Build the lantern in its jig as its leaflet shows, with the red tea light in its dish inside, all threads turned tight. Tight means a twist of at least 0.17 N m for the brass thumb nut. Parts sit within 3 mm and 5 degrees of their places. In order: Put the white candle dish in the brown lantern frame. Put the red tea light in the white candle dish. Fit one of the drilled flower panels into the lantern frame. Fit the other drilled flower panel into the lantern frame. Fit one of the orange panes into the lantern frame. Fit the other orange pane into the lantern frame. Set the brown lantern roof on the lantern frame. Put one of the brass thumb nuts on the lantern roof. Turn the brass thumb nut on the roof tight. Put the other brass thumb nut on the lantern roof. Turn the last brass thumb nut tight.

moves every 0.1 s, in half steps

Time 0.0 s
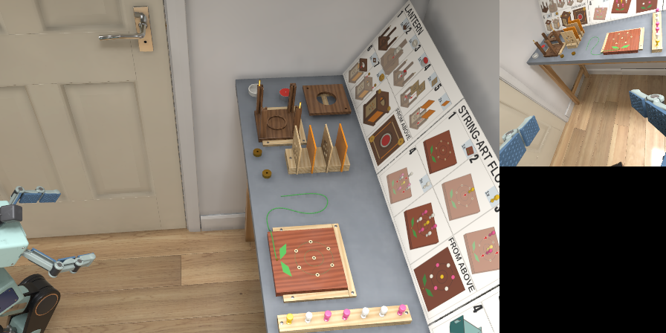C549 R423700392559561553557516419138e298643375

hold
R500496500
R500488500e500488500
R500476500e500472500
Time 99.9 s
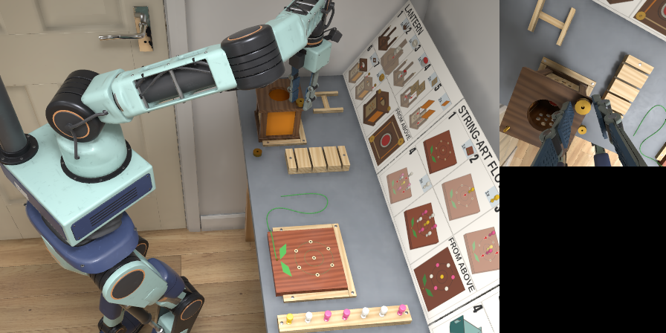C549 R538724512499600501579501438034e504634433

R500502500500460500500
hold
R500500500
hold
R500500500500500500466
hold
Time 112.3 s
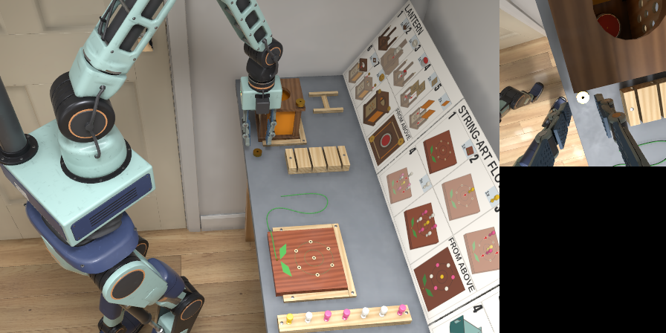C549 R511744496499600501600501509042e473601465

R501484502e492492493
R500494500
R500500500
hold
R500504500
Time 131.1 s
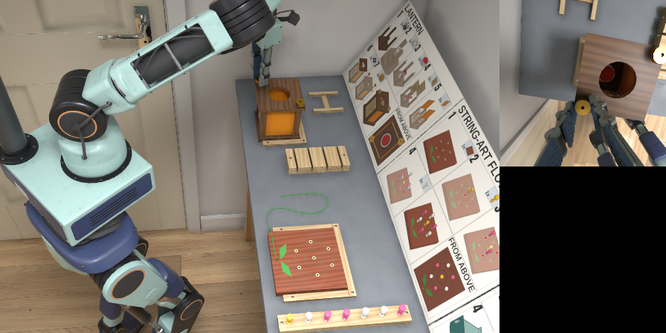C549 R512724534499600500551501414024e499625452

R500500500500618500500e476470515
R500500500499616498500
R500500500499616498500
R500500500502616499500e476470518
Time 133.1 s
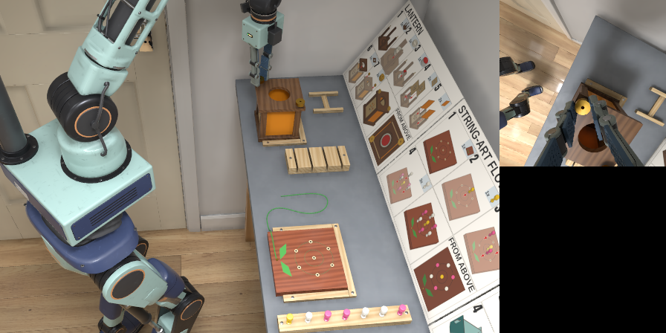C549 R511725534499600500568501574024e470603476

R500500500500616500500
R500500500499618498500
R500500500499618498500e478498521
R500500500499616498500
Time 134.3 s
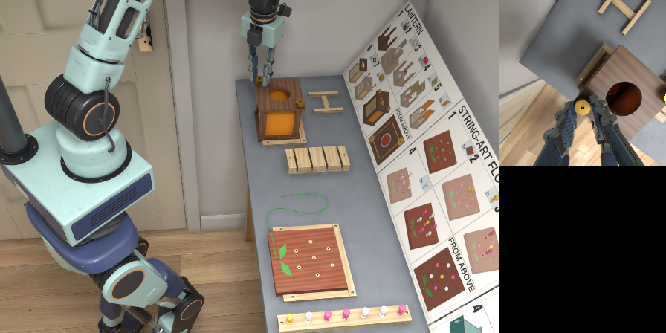C549 R511725534499600500585501448031e461602484

hold
hold
R500500500500492500500
R500500500500454500500
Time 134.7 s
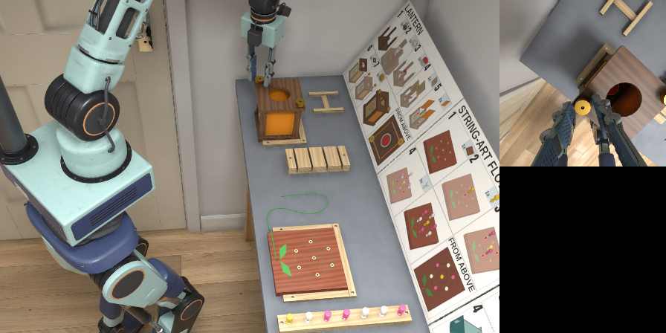C549 R511725534499600500589501454034e462602484

R500500500500414500500
R500500500500390500500
R500500500500384500500
R500502500500382500500
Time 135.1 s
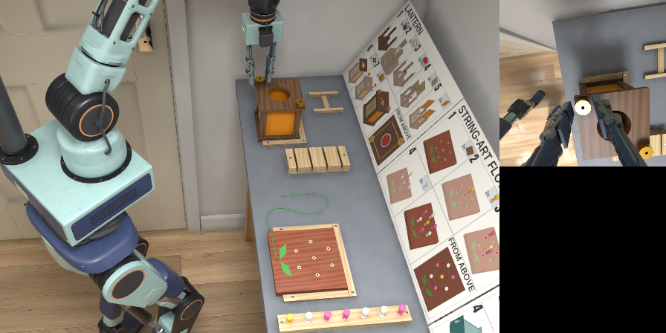C549 R511725534500600500595500532034e465602480

R500502500498384501500
R500500500498382501500
R500498500500384500500e529506473
R500500500501382502500
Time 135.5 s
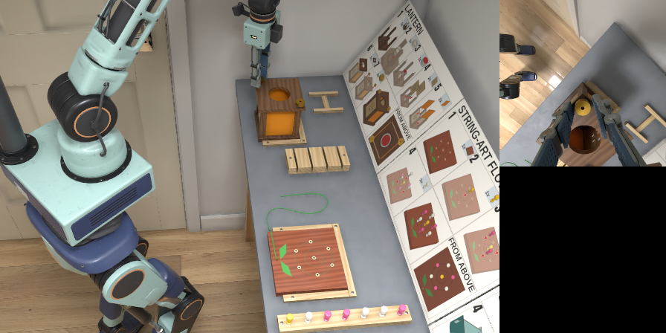C549 R511725534500600500535500594034e470603475

R502500499501384502500
R500500500500382500500
R500500500500382500500
R500500500498384501500e532514476
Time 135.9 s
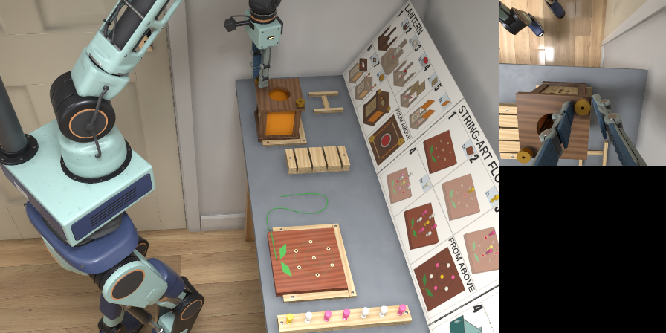C549 R511725534499600501450499587034e476605470

R500502500498382501500
R500500500500384500500
R500500500500382500500
R500500500500382500500e531520474
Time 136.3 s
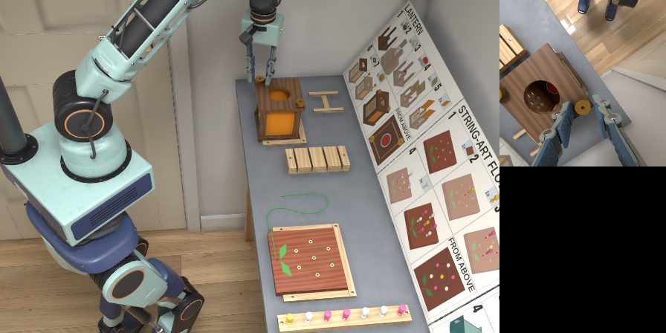C549 R511724534500600500401499516034e482608465

R500502500500384500500
R500500500500384500500
R500500500498386501500
R500500500498382501500e532530476
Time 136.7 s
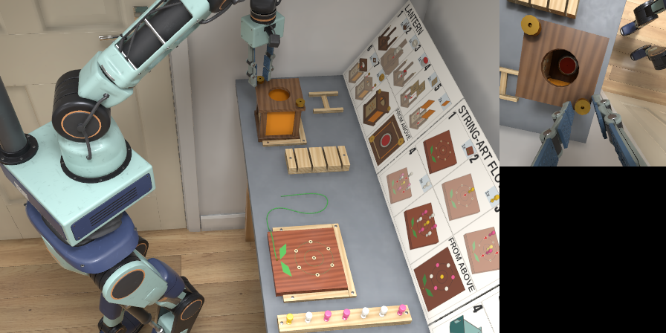C549 R511724534499600500418500443034e488613460

R500502500500384500500
R499502498500386500500
R500500500500382500500e530532479
R500500500500382500500
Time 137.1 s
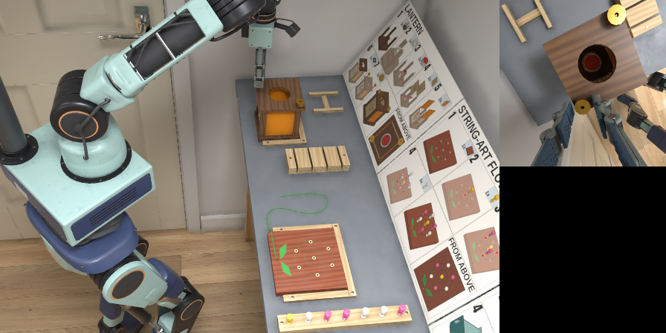C549 R511724534499600501503501400034e495619455

R502500499500382500500
R500500500500384500500e525536484
R498500501498384501500
R500502500498386501500
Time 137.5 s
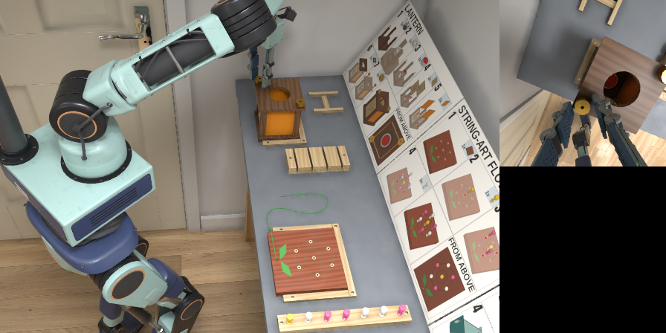C549 R511724534499600500571501429034e500627451

R500500500500394500500e521532488
R500500500500436500500
R500502500500478500500
hold
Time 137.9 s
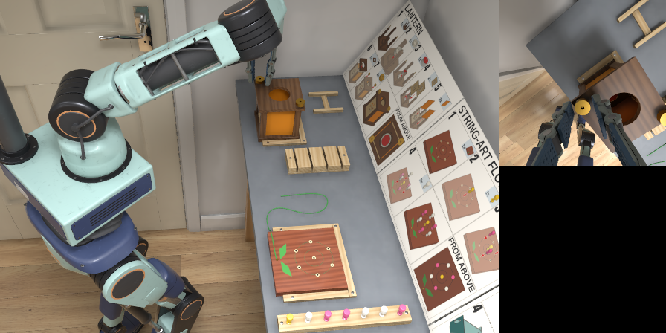C549 R512724534500600500596501473034e503631449

hold
R500498500500500500486
hold
R500500500
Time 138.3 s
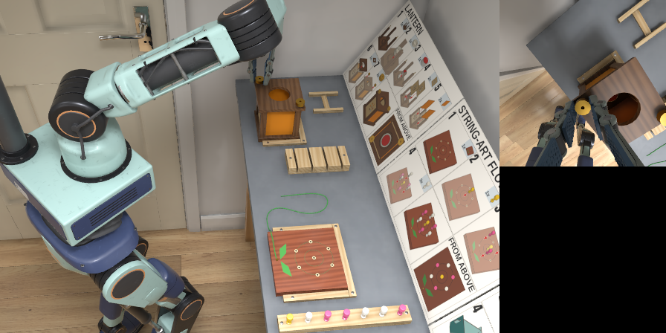C549 R512724534500600500596501473024e503631449

hold
R500500500500508500500
R500500500500546500494
R500500500500588500500
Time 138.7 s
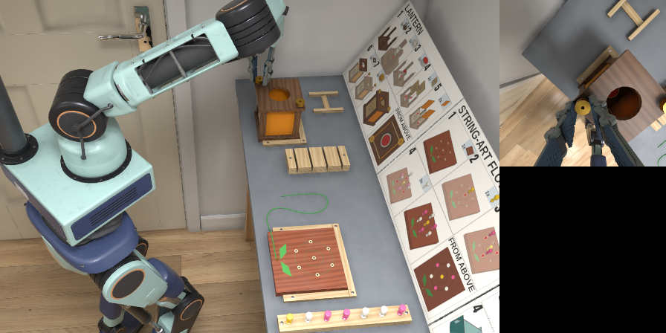C549 R511724534499600500587501451024e502629450

R500500500500610500500e481470511
R500500500500614500500
R500500500500618500500
R500500500500618500500e475468516
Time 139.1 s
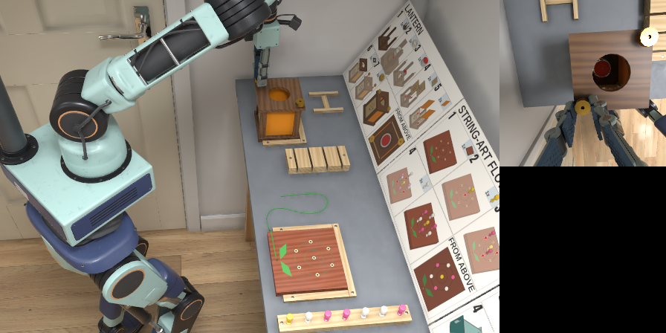C549 R511724534499600501518501402024e497622453

R500500500499616498500
R500500500499616498500
R500500500499616498500e475472521
R500500500500618500500
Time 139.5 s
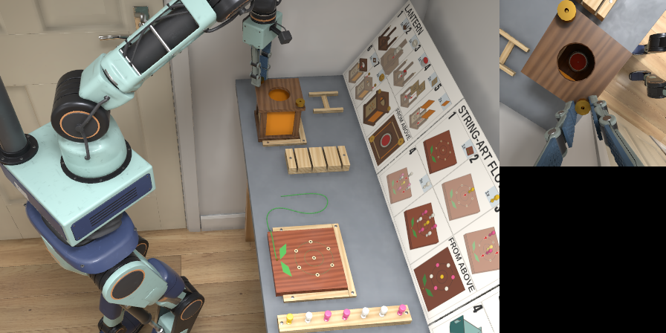C549 R511724534499600500437500422024e491616457

R500500500500616500500
R500500500500618500500
R500500500500618500500
R500500500500616500500e474480523
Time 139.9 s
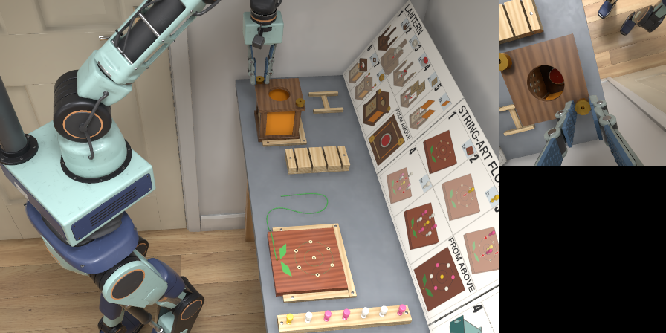C549 R511724534499600501400499499024e485610462

R500500500499616498500
R500500500499620498500
R500500500500616500500
R500500500500616500500e475488521
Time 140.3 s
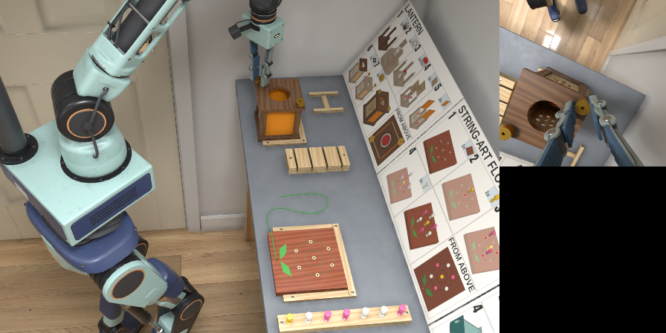C549 R511725534499600500436499577024e479606468

R500500500500618500500
R500500500500618500500
R500500500499618498500
R500500500499616498500
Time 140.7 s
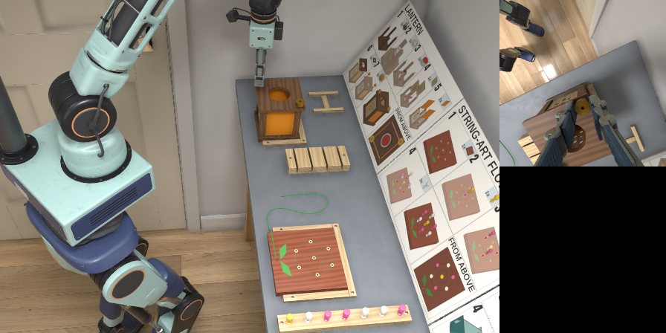C549 R511725534499600500519500598024e473604473

R500500500500616500500e477494520
R500500500500618500500
R500500500500616500500
R500500500499616498500
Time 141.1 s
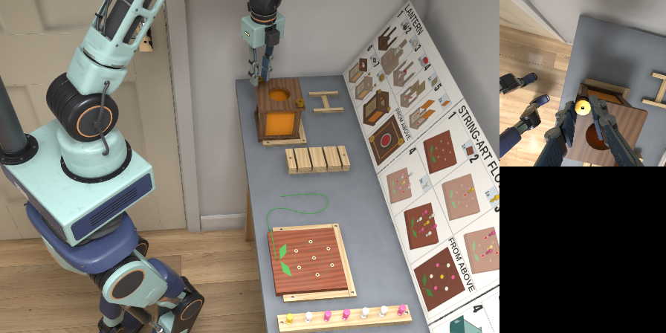C549 R511725534499600501582501557024e468603478

R500500500499616498500e478498521
R500500500499616498500
R500500500500614500500
R500500500500604500500
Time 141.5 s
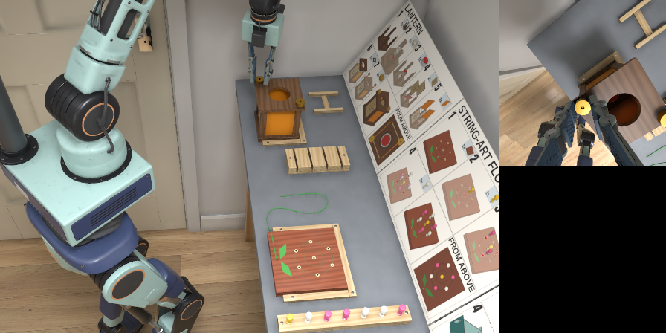C549 R511725534499600500594501465024e463603483

R500500500499562498500
R500500500499524498500
hold
hold
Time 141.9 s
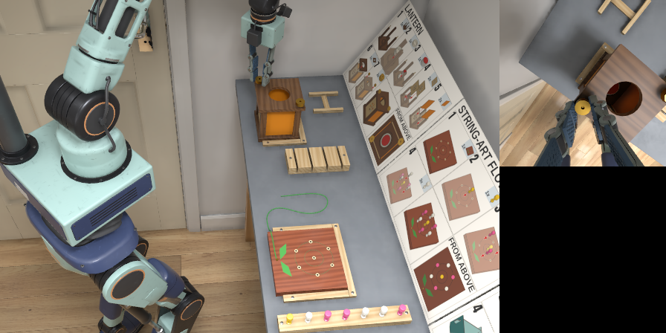C549 R511725534499600500585501447024e461603485

R500500500500498500510
hold
R500500500500500500500
hold
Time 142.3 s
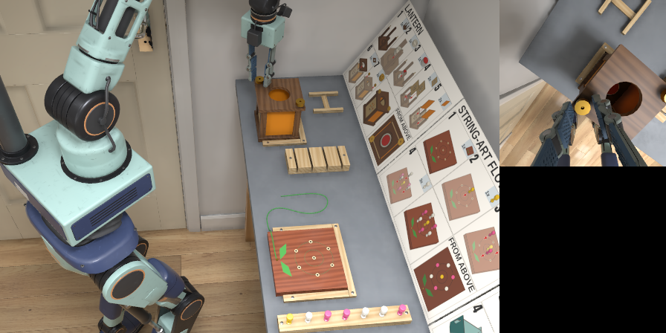C549 R511725534499600500585501448034e461603485

R500500500500492500500
R500500500500454500500
R500500500500412500500
R501500497500390500500
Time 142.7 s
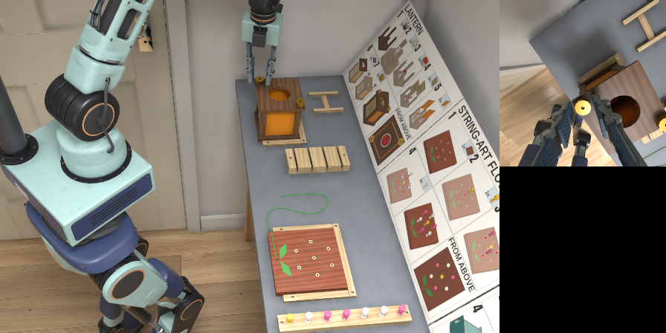C549 R511725534499600500599501489034e463603483

R502500499500384500500
R500500500500382500500
R500500500500382500500
R500500500500384500500
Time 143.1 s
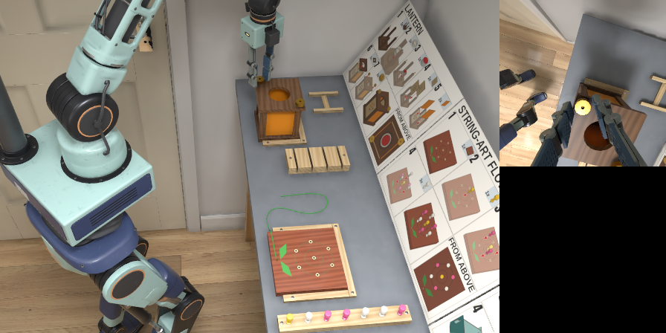C549 R511725534500600500571500570034e467603479

R500500500498384501500e530506475
R500500500498384501500
R500500500501384502500
R500502500501386502500
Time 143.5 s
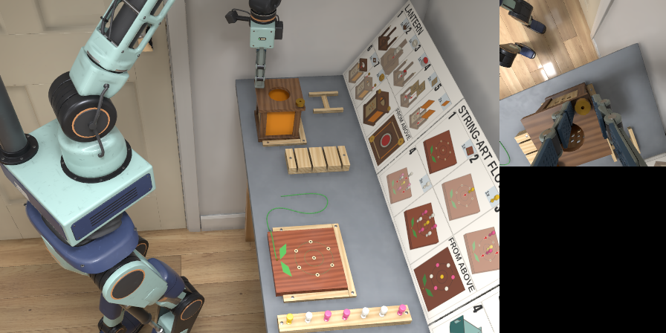C549 R511725534499600500492499600034e473604473

R500502500500384500500
R500500500500384500500e530512475
R500500500498382501500
R502500499500384500500
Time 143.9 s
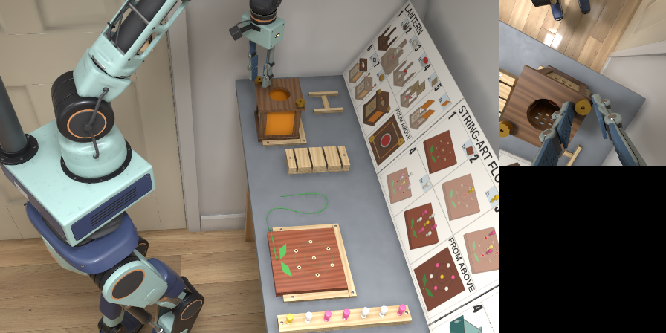C549 R511725534499600500425499566034e479606468

R500500500500382500500
R499500498500384500500e531520474
R500500500500386500500
R500502500498382501500
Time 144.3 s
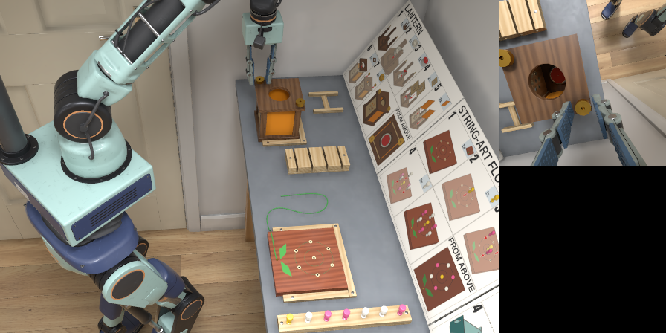C549 R511725534499600500404500473034e485610463

R498500501498382501500
R500500500500384500500e534526475
R500500500500384500500
R500502500501384502500
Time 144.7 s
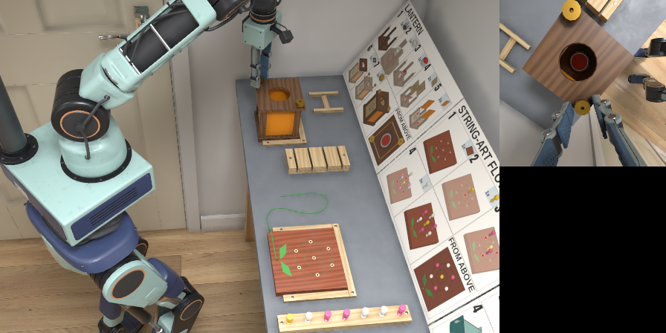C549 R511724534499600500449500414034e491615458

R500502500500382500500
R502500499500386500500e527534478
R500500500500386500500
R500500500500384500500
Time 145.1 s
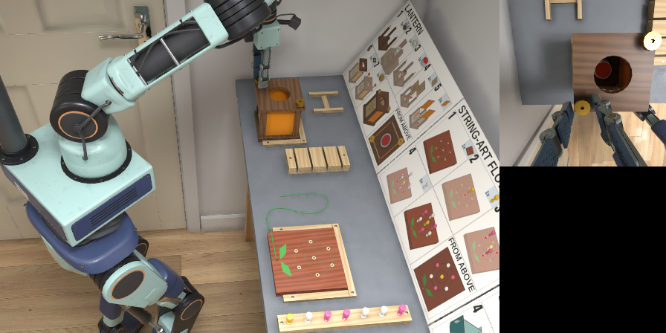C549 R512724534499600501545501411034e497622453

R500500500500384500500e525534484
R500502500500388500500
R500502500500398500500
R498500501500434500500
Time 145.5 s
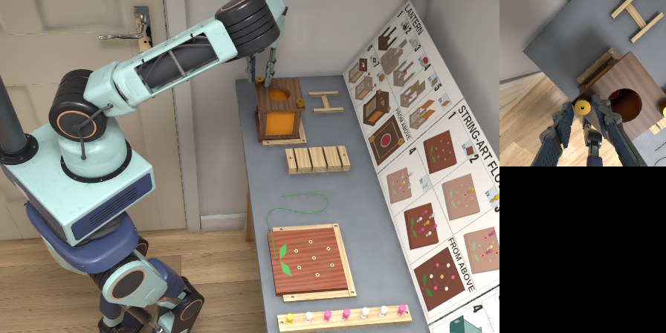C549 R511724534499600501595501469034e502629450

hold
hold
hold
R500500500500500500466
hold
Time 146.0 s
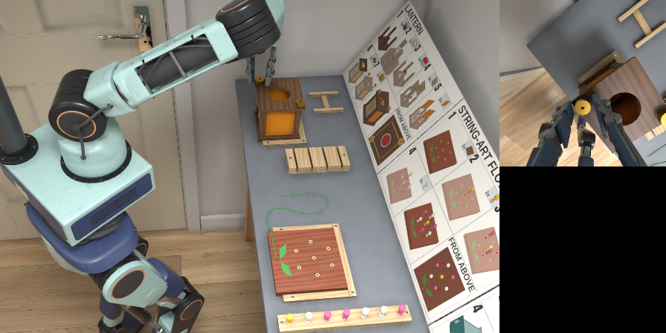C549 R511724534499600501596501473034e502629449

hold
hold
hold
hold
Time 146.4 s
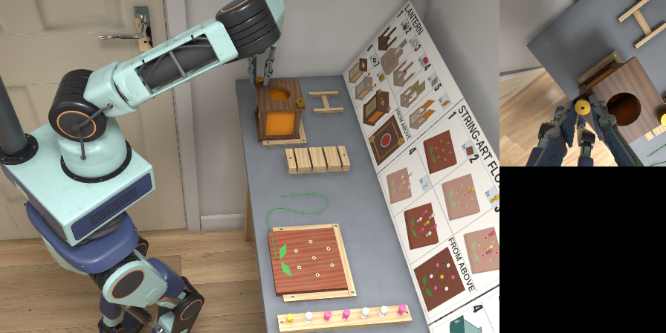C549 R511724534499600501596501473023e502629449

R500500500500516500500e501502502
R500500500500546500500
R500500500500576500500
R500500500500600500500
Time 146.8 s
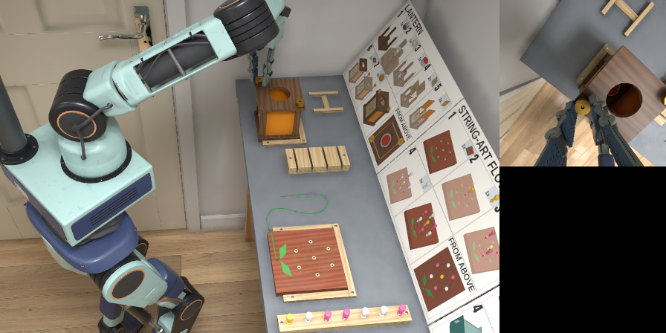C549 R511724534499600501583501444023e501627450

R500500500500614500500e481472515
R500500500500616500500
R500500500500616500500
R500500500500616500500
